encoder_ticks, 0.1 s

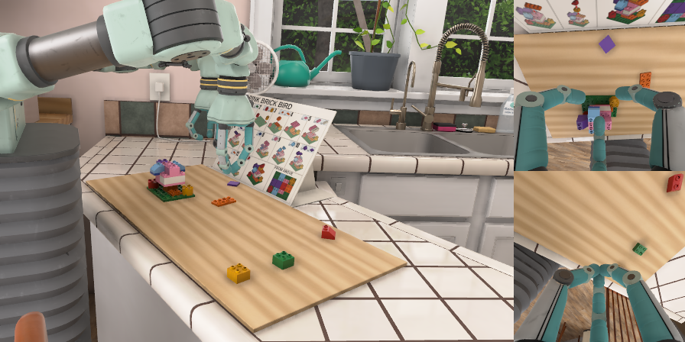R joints 112 34 -108 100 -103 98 -75, 499 -168 193, 0 0 -100, 29 -96 0, 0, tips 0 -7 146, 5 5 147, -8 3 147. L joints 95 36 -92 80 -121 111 -41, 578 235 155, -1 -2 -100, 66 -75 1, 46, tips 0 34 139, 26 -15 132, -25 -15 132. Torso joints 351. Base. Camera 204 -989 442, 38 88 -28, 92 -39 5
3321,2438,814,3190,877,3158,1198,0,0,-7,146,5,5,147,-8,3,147,3132,2460,1002,2955,668,3313,1581,46,0,34,139,26,-15,132,-25,-15,132,351,0,0,2048

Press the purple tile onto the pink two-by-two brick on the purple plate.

3321,2438,814,3190,877,3158,1198,0,0,-4,145,1,2,144,-2,1,145,3132,2413,953,2864,707,3252,1220,42,0,30,134,22,-13,131,-23,-13,131,351,0,0,2048
